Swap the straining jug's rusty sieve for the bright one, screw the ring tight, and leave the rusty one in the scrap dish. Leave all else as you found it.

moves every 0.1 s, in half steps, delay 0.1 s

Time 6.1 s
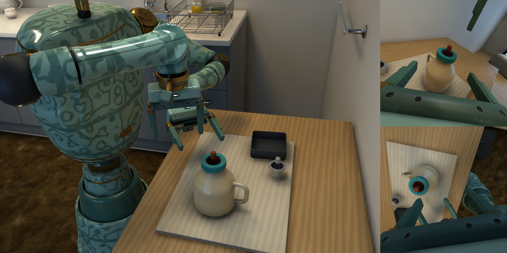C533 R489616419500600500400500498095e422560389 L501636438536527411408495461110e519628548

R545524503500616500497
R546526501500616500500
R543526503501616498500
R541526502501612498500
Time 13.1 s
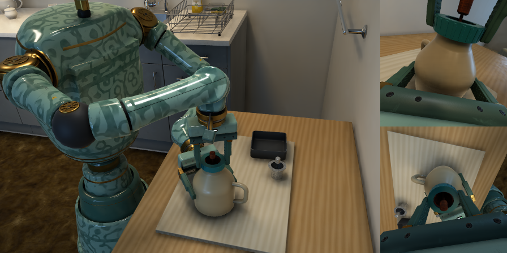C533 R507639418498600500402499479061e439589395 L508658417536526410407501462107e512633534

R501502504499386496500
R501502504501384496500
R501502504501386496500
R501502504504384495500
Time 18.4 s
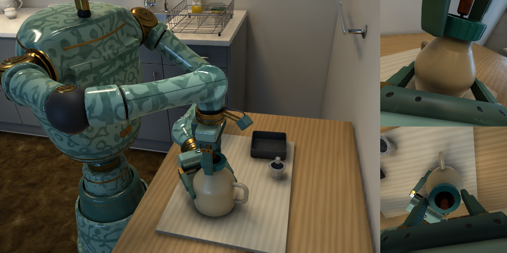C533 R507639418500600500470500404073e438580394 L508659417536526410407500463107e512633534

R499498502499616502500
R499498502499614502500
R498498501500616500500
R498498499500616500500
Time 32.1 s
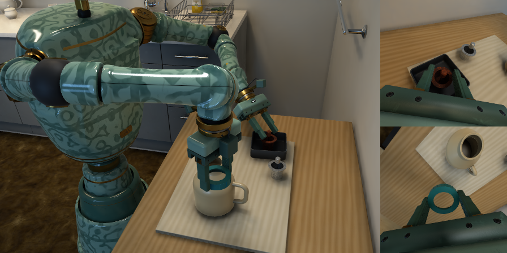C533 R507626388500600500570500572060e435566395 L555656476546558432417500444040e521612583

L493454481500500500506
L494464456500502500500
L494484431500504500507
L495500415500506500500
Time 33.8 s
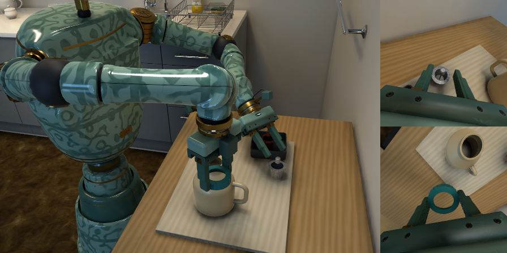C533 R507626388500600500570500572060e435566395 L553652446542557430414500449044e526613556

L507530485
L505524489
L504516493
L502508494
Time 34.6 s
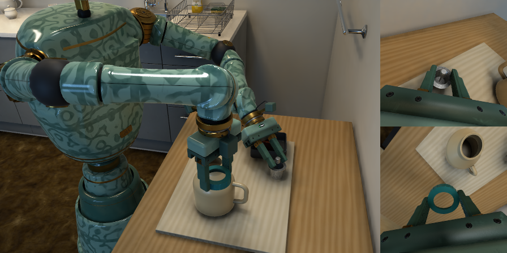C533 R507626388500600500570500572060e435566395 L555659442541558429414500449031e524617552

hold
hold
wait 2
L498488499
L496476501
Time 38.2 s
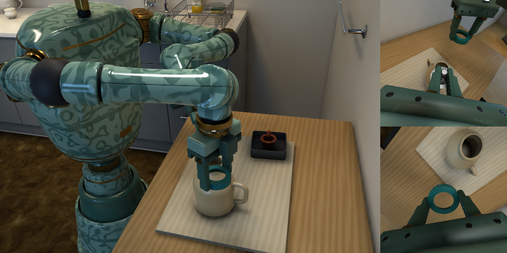C533 R507626388500600500570500572060e435566395 L504619428531558424407500462012e525599530

L517512451
L512522466
L505534483
L502540494
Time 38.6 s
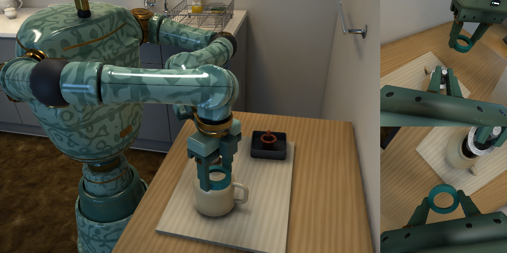C533 R507626388500600500570500572060e435566395 L508622418531558424407500462012e522601524

L500538500
L500532500
L498524501
L498516501
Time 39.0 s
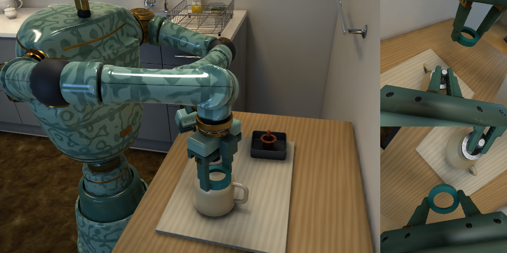C533 R507626388500600500570500572060e435566395 L508630417531558424407500462012e521605524

L499508502
hold
L500504500500500500528
hold
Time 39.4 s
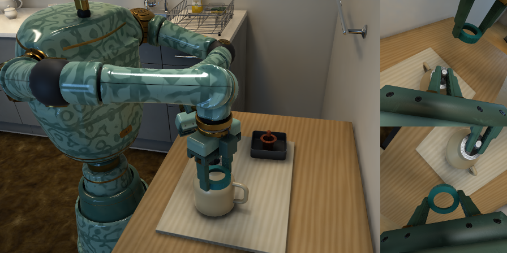C533 R507626388500600500570500572060e435566395 L508632417531557424407500462012e521607524

hold
hold
L498496501500500500514
L498492506
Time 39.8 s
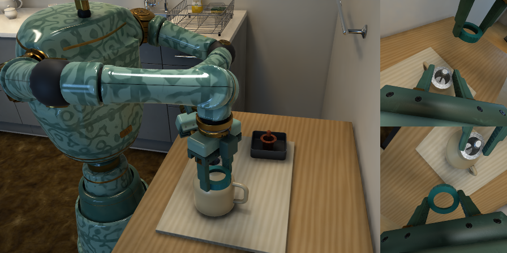C533 R507626388500600500570500572060e435566395 L508633417531557424407500462040e521607524

L497486511500500500531
L492476519
L489470522500500500516e507492511
L492472520
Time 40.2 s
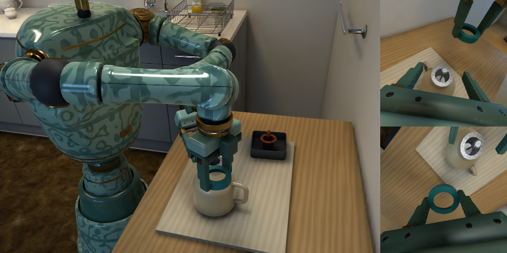C533 R507626388500600500570500572060e435566395 L507630419531557424407500462085e522606526

L493482515
L496488507
hold
hold
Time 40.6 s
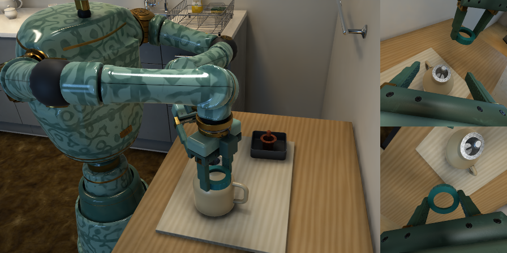C533 R507626388500600500570500572060e435566395 L506626422531557424407500462100e523604527

hold
L500508500497500497500
L501518498491500495504
L501534496481500492500
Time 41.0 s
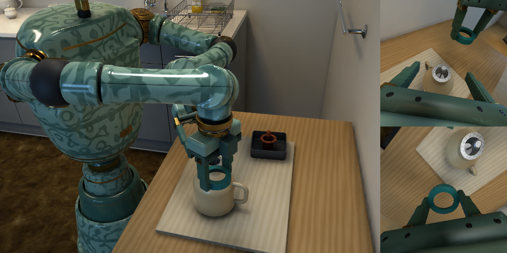C533 R507626388500600500570500572060e435566395 L506626422531557424407500462100e523605527

L504546495476500491506
L504558493472500489500
L502560492470500489500
L500560494472502489500
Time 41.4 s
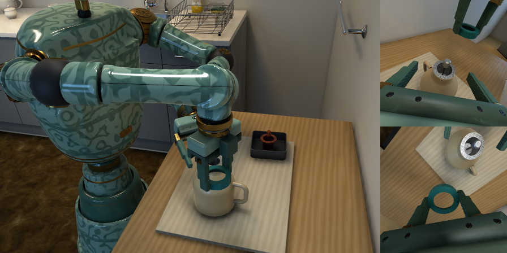C533 R507626388500600500570500572060e435566395 L507637421535540415408500462108e520617531

R499500504 L502556492478502489500
R498500514500494500500 L503548490487500494500
R497500530500488500500 L503540490493500496500
R498498554500478500500 L502536492
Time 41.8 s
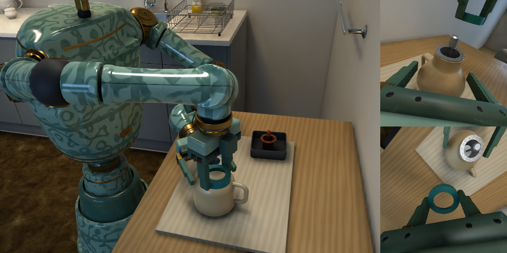C533 R507626390500600500568500573060e435566395 L508648419536527411407500462108e515629535

R498500575500470500500 L501538496
R498500589500464500500 L501534498
R497502591500464500500 L500532500
R496508582500466500500 L500524500
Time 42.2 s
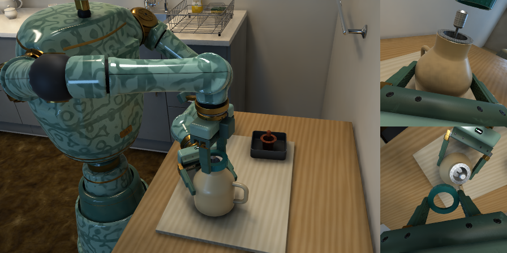C533 R507626405500600499550501586060e435564396 L508656418536525410407500463108e512633534

R497514570502468501500 L499514502
R499526546502476501500 L499506502
R500534521502482501500 L500500500500500500485
R500532506501490498500
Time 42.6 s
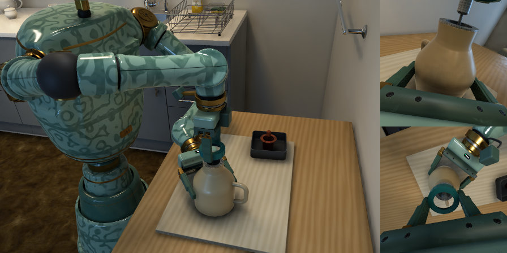C533 R507630418500600500532500595060e438564398 L508659418536526410407500463108e511634534

R499520502501494498500 L500498500
hold
R498502499
hold
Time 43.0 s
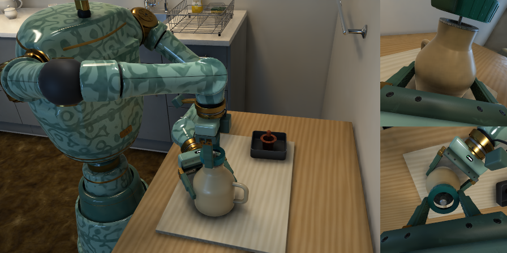C533 R507634418500600500528500596060e438567398 L508659418536526410407500463107e511634535

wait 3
R500502500500496500500
R500506500500494500500
R500510500500494500500
R499510502498496499500
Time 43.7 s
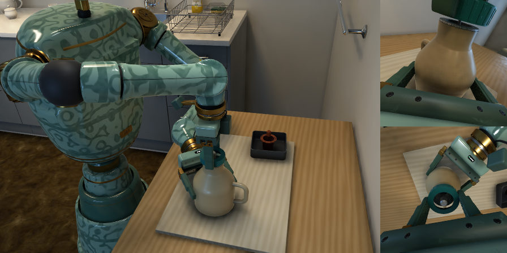C533 R507635418500600500525500597060e438567398 L508659418536526410407500463107e511634535

R499510502
R498508501
R498504499
hold
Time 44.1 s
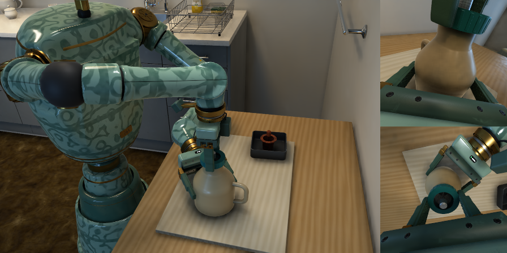C533 R507637418501600499524501597060e439568397 L508659418536526410407500463107e511634535

hold
R498500499
R498498499
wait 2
R500500500
R500504500
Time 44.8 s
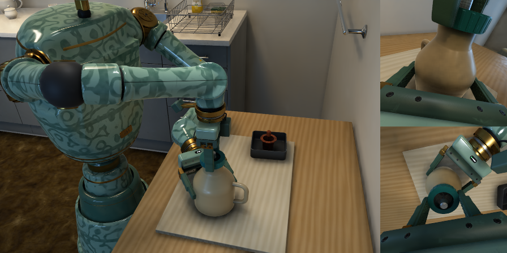C533 R507637418500600500524500597060e438568397 L508659418536526410407500463107e511634535

hold
hold
hold
hold
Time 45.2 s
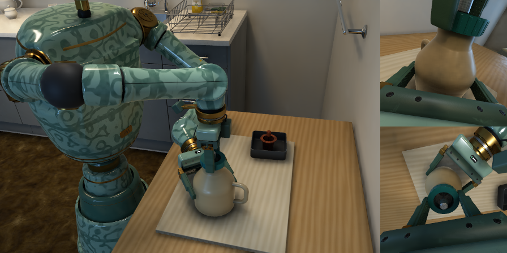C533 R507638418500600500524500597060e439568397 L508659418536526410407500463107e511634534

R498500499500502500500
R498500499500518500500
R498500501500540500500
R498502501500570500500
R498502501501596502500
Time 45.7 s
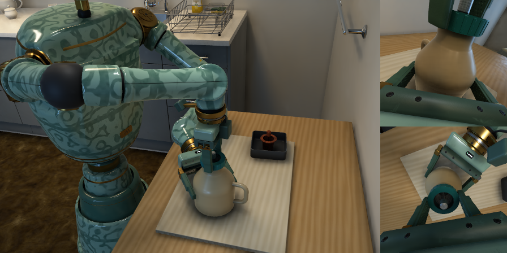C533 R507638418500600500536500593060e439569397 L508659418536526410407500463107e511634534

R498502499501610502500
R498502501501616502500
R498500501502616501500
R498500501501614502500
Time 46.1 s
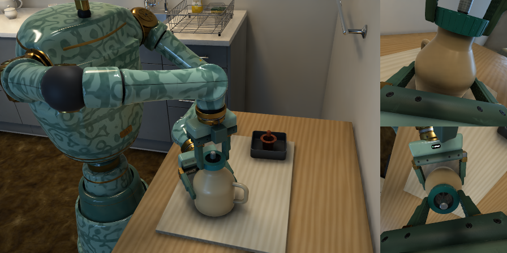C533 R507638418500600500594500535060e439570397 L508659418536526410407500463107e511634534

R498500501501614502500
R498502501501616502500
R496500501502614501500
R496500501502614501500
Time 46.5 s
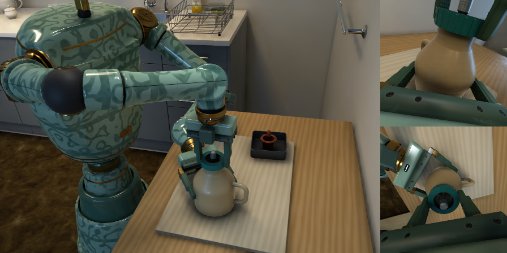C533 R507638418500600499590499456060e439571397 L508659418536526410407500463107e511634534

R498502501504614501500
R498502501504614501500
R498502501504612501500
R498502501504614501500
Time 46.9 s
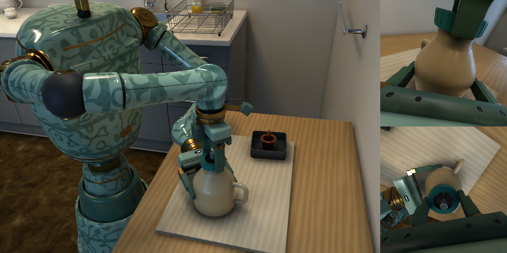C533 R507638418501600499539499408060e438573396 L508659418536526410407500463107e511634534

R498502501504614501500
R498502501504614501500
R499502502502612501500
R499502502502614501500
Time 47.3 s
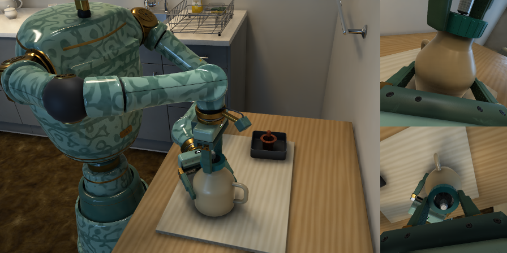C533 R507638417500600499451499413060e438575395 L508659418536526410407501463107e511634534

R499502502502616499500
R498500501502616499500
R499500502502612499500
R500500500502612499500
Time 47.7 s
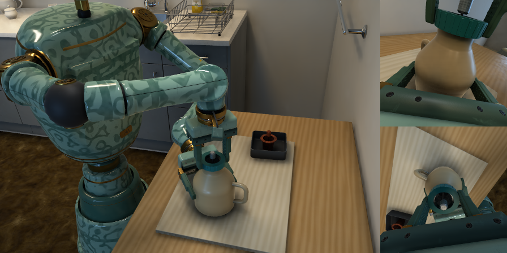C533 R507638418500600499403499476060e439577395 L508659418536526410407501463107e511634534

R500500500502614499500
R500500500501614498500
R500500500501614498500
R500500500501614498500
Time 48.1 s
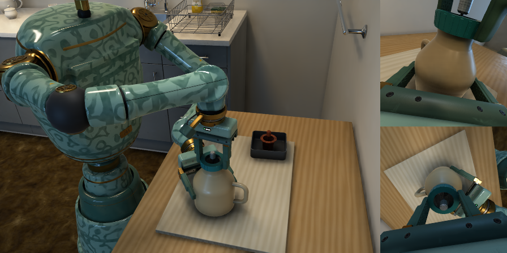C533 R507639418499600500416500554060e439580395 L508659418536526410407500463107e511634534

R500500500501614498500
R500500500501610498500
R500500500500594500500
R500500500500574500500e497522497
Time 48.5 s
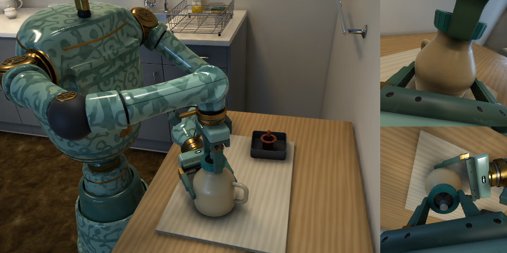C533 R507639418500600500479500598060e439584394 L508659418536526410407500463107e511634535

R500498500498562499500
R501498498499560498500
R499498496499560498500
R499498496501552498500
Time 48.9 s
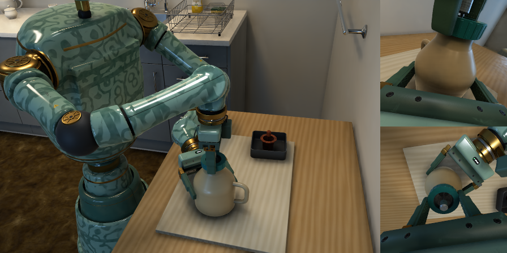C533 R507639418500600500524500597060e439594395 L508659417536526410407500463107e511634534

hold
R500498500498508499500
hold
hold
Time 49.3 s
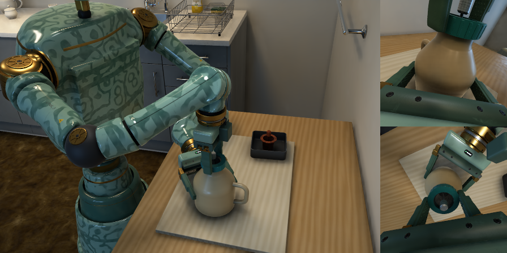C533 R507639418500600501542499591060e440604398 L508659417536526410407500463107e511634534

R501498498498500499513
hold
R498498499498498499500
hold
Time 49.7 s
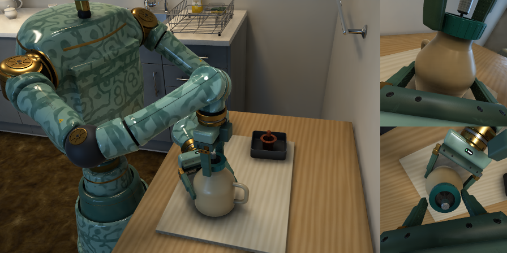C533 R507639417500600500542500591073e441604398 L508659417536526410407500463107e511635534

R499498502498492499500
R499498502500476500500e497488495
R499500504500452500500e495472490
R498500501500422500500
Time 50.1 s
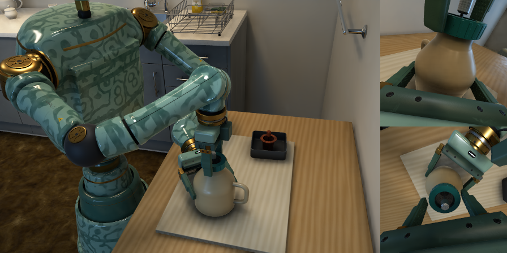C533 R507639418500600500535500594073e440603398 L508659418536526410407500463107e511634534

R499498502498398499500
R499498502498390499500
R499498502500390500500e495462490
R498498501500388500500
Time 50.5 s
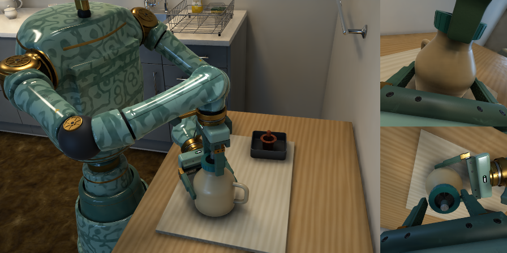C533 R507639418500600499461500592073e439597396 L508659418536526410407500463107e511634534

R498498501500388500500
R499498502500388500500
R499500502499388498500
R498498501499388498500
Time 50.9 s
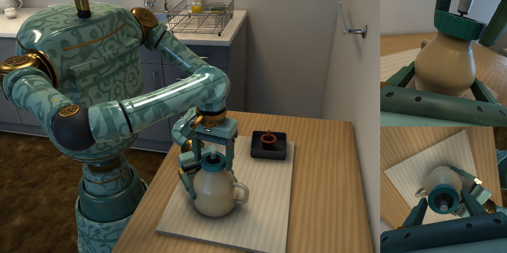C533 R507639418499600500411499545073e439590394 L508659418536526410407500463107e511634534

R498498501498390499500
R499498502500388500500
R499498502500388500500
R498498501500388500500
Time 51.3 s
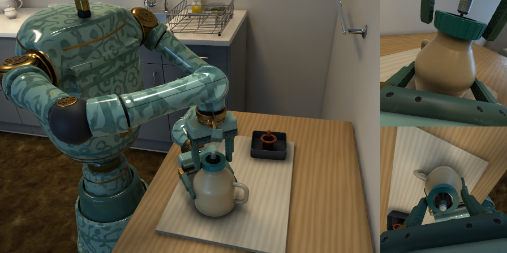C533 R507639418500600500409500458073e439586394 L508659418536526410407500463107e511634534

R498498501499388498500
R499500502501388498500
R500500500500388500500
R499498502498390499500
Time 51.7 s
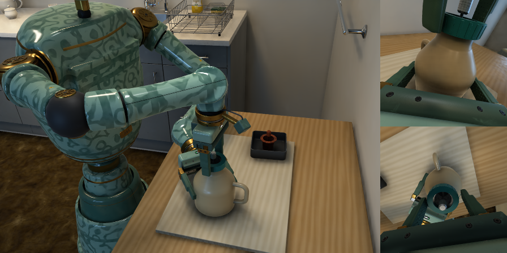C533 R507639418500600500467500406073e438582394 L508659418536526410407500463107e511634534

R499498502499390498500
R498498501501388498500
R498498499500388500500
R500498500498388499500
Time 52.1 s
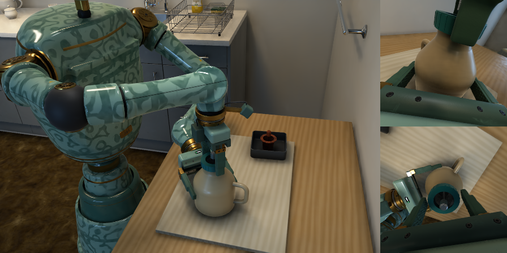C533 R507639418500600500545500411073e438579394 L508659418536526410407500463107e511634534

R499500502498390499500
R498498501500388500500
R498498501500388500500e498498499
R499498502501388498500
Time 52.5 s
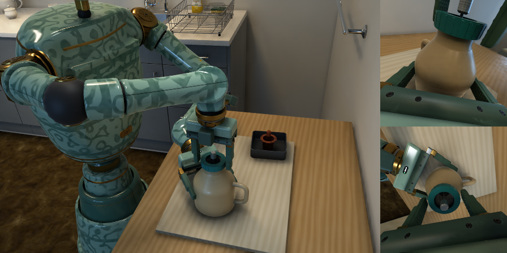C533 R507639418500600500595500470073e438576395 L508659418536526410407500463107e511634534

R499500502501388498500
R498500499500388500500
R498498501498388499500
R499498502498388499500
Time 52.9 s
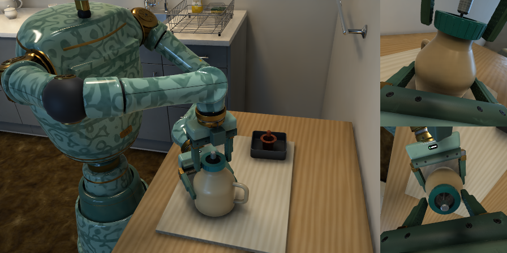C533 R507639417500600500588500547073e438575395 L508659418536526410407500463107e511634534

R499498502500396500500
R500498500500412500500
R498500499500436500500
R498500501500466500500
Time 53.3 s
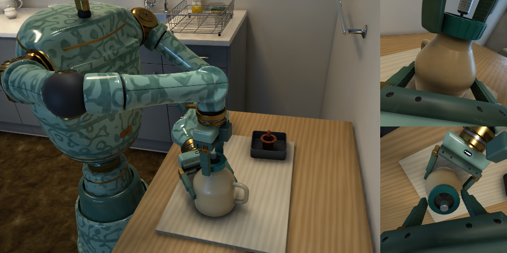C533 R507639418500600500538500593073e439573396 L508659418536526410407500463107e511634534

hold
hold
R500498500500502500474
hold
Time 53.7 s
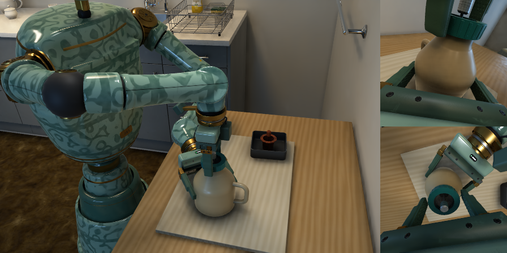C533 R507639418500600500529500596068e439572396 L508659418536526410407500463107e511634534

hold
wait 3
R498498499500522500500
R498498499500548500500
R500498500500578500500
